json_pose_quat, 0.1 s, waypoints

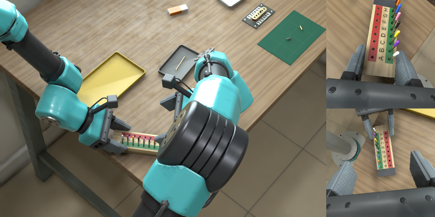R 609 -59 928, -32 63 -71, 89 45 0, 94. L 561 39 826, 37 -74 -57, -90 -45 -1, 50. Camera -20 -405 2002, 50 28 -82, 55 -83 5
{"right": {"position": [0.609, -0.059, 0.928], "rotation": [0.324, -0.486, -0.786, -0.199], "gripper": 0.094}, "left": {"position": [0.561, 0.039, 0.826], "rotation": [0.242, 0.751, -0.468, 0.398], "gripper": 0.050}}

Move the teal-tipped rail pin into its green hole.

{"right": {"position": [0.609, -0.059, 0.927], "rotation": [0.324, -0.486, -0.788, -0.198]}, "left": {"position": [0.561, 0.040, 0.826], "rotation": [0.241, 0.750, -0.468, 0.400], "gripper": 0.072}}
